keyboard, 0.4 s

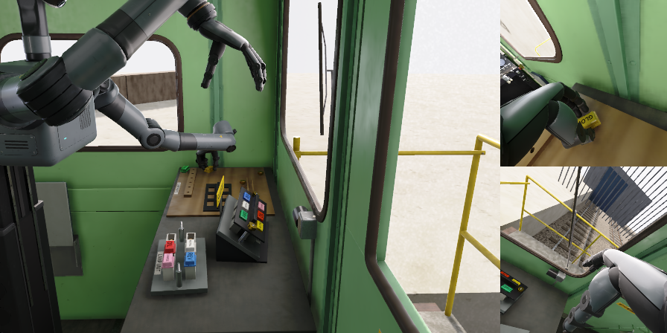R -37 120 947, 0 100 0, 100 0 -6, 96, tips 17 -13 122, 29 106 123, 6 107 125, -18 107 121. L -176 606 1828, 8 98 16, 89 0 -46, 33, tips 17 -22 124, 26 -72 125, 6 -71 124, -13 -40 67. Base. Camera 639, 0 31 95, 100 -1 0

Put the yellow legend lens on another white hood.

L> x13 thumb 0 -7 0 index -1 7 0 middle 0 7 0
